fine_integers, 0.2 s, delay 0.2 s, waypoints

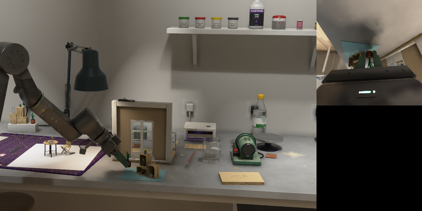R 487 -418 38, 28 -58 -77, 90 44 0, 21. Base. Camera -1122 -943 624, 95 23 -21, 24 -97 1
48708,-41803,3774,13312,21240,-4859,2087,0,0,0

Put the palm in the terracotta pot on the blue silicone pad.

48828,-42725,2893,13300,21229,-4867,1931,-1,10,0
